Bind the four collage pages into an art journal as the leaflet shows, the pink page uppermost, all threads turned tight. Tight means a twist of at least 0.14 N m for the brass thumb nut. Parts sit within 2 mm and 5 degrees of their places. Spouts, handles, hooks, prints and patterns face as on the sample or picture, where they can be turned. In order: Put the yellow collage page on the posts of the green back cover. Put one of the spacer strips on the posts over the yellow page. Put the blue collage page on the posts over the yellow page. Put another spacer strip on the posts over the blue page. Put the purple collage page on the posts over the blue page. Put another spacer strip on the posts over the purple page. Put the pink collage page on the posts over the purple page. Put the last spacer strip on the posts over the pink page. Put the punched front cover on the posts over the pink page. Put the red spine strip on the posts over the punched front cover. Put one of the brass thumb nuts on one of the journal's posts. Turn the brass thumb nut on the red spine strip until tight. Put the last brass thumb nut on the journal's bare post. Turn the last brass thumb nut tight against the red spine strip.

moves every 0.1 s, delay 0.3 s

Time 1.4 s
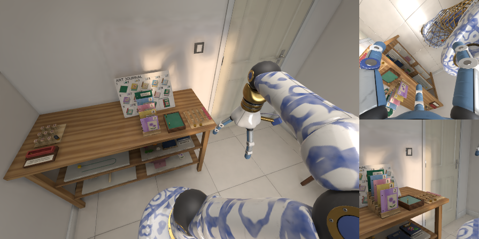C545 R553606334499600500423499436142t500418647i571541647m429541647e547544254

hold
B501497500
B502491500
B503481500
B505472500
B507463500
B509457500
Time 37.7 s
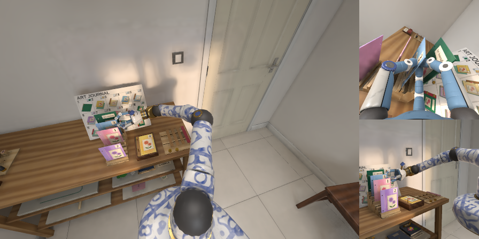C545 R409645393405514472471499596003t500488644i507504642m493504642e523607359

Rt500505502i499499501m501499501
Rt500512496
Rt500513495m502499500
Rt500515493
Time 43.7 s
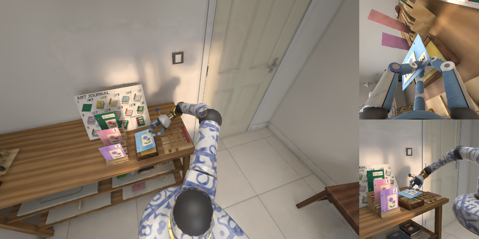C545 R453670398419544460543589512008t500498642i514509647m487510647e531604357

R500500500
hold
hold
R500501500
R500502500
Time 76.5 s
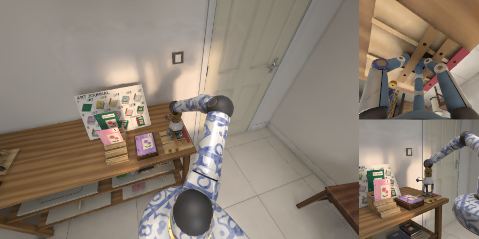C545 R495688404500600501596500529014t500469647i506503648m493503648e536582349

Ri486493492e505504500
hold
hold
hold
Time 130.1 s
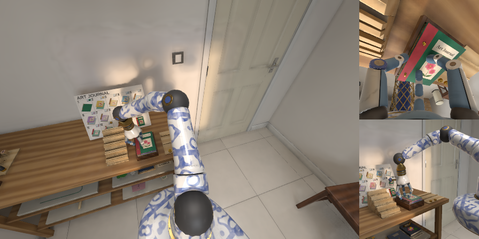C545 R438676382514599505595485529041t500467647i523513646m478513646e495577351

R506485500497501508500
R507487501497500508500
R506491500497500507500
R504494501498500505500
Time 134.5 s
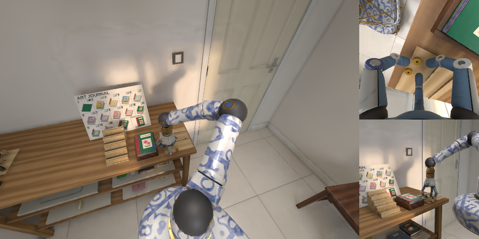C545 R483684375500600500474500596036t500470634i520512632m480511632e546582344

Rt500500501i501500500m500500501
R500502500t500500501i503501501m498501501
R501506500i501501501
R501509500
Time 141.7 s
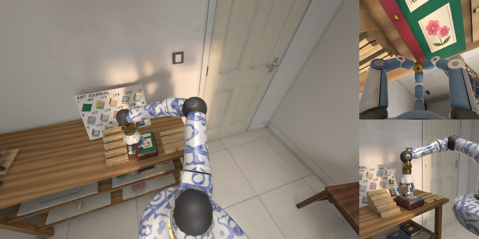C545 R437673368500600500577500436016t500481631i513507631m488507631e514588356

hold
R501502501
R502505502501499500500
R503507502
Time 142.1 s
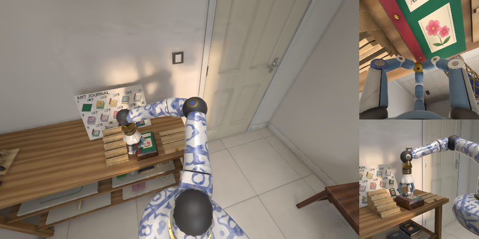C545 R437673368500600500577500436016t500481631i513507632m488507631e514588356

R503508501
R502507501i493498496
R501506501e496496499
R500505501e494492498
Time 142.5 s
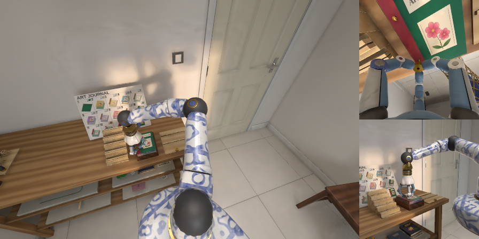C545 R438675369500600500578500437016t500481631i513507632m488507631e514589357

R500503500e495493498
R500502500
R500502500
hold
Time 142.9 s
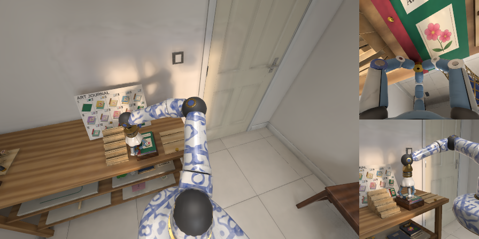C545 R438678369500600500578500437016t500481631i513507631m488507631e513588356

R500500500
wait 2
R500500500500508500500
R500500500500517500500
R500500500500528500500m505498497
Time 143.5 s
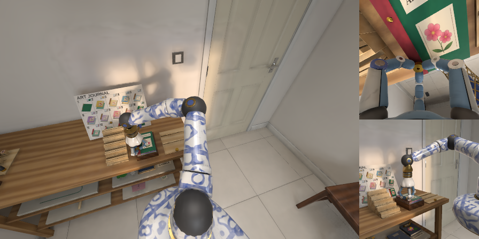C545 R438679369500600500578500437016t500481631i513507631m488507631e513588356

R500500500500538500500i493499496
R500500500500548500500
R500500500500554500500
R500500500500556501500i494499497m505497497
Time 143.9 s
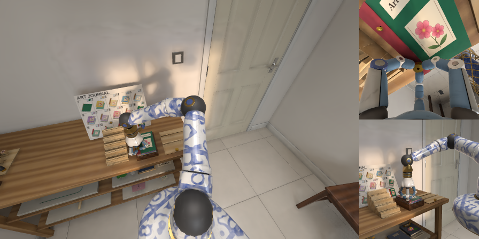C545 R438679369500600500555500417016t500481631i513507631m488508631e512586356

R500500500500557501500
R500500500500557501500e490485493
R500500501500557500500m504496497
R500500501500557500500
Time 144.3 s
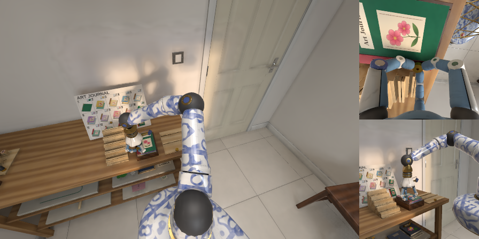C545 R438679369500600500480500402016t500481631i512508631m488508631e510582354

R501500500500557500500m504495497
R501500500500556501500
R501500500500556501500t500502498i496498498e495492496
R502500499500557500500e497496498
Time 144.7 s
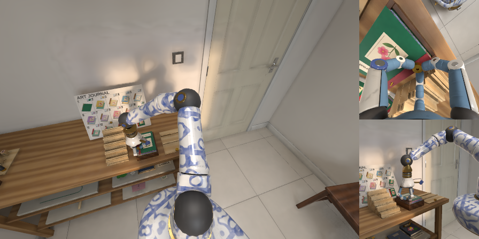C545 R438679369500600500414500449015t500481631i512507631m488508631e506576351

R502500499500558500500e500499500
R502500499500557501500t500502499e502501500
R502501499500557501500e501499499
R502501498500557500500m504493496e501500500
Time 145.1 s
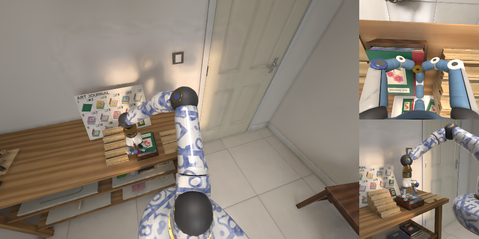C545 R438679369500600500404500529015t500482630i511508631m488509632e503573349

R502501498500557500500e500500500
R502501498500557501500e501500500
R501500497500557501500e502501501
R501501497500557500500e500500500
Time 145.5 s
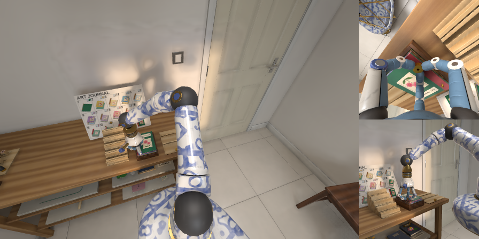C545 R438679370500600500457500590015t500482630i512508631m488509632e503573349

R501501497500557500500e500501501
R500501497500557501500e500499500
R500501497500556501500e500500500
R499500497501557500500
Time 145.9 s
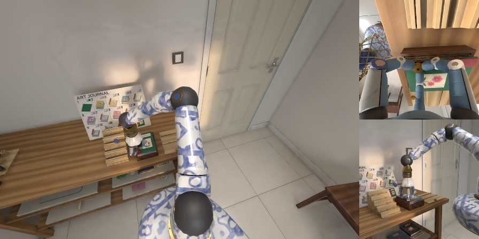C545 R438679370501600500538500592015t500482630i512508631m488509631e503573349

R499500497500553500500
R498500497500533501500
R498500497500512500500
R498501498500502500500m504493496
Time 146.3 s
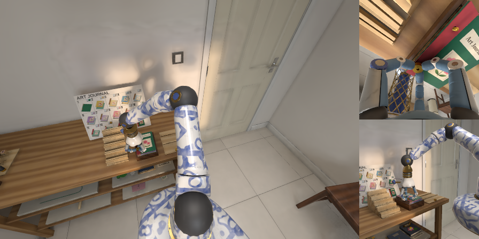C545 R439679370501600500594499535015t500482630i512508631m488508631e502572349

hold
hold
R500500500500500500500
Ri496498498
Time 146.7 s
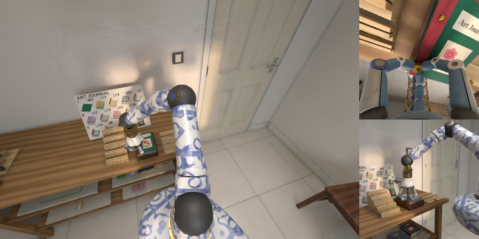C545 R439679370500600500599500514015t500482630i512508631m488508631e501570347

hold
hold
R500500500500500500500
hold
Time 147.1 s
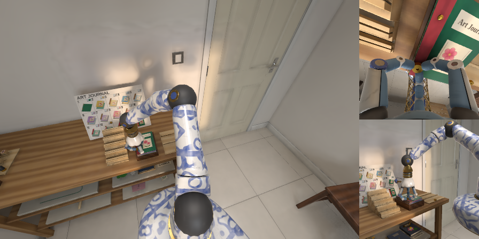C545 R439679370500600500599500514015t500481631i511507631m488507631e501570347

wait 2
R499500500500499500500i497499499m504495497
R498500498500495500500t500501499i499499499m502497498
R497500497500490499500t500499500i500499500m501500500
R498501498500482499500i501500500m499500500
R498501498500473500500t500498500i501500500m498500500
R499500499499459500500t500497500i502500499m497500500
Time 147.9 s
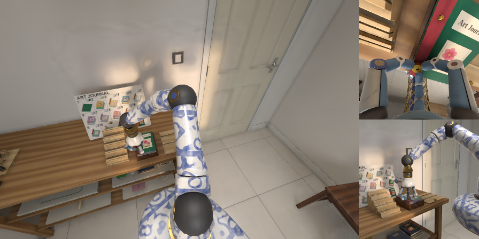C545 R439679370500600500599500516015t500481631i511507631m488507631e501570347

R499500500499447499500m497501500
R499500500500442499500t500499500i501499499
R500500500500442499500t500501500i501499499
R500499499500441499500
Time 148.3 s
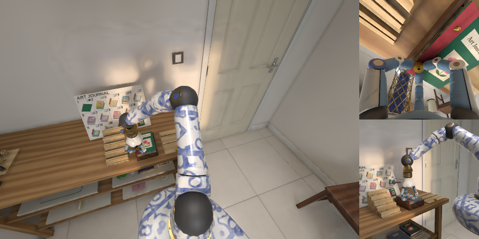C545 R438679369500600500585500553020t500479631i514510632m486508631e503572349

R500500500500442500500
R500500500499441500500
R500499500499441499500
R500499500500441499500i499500501
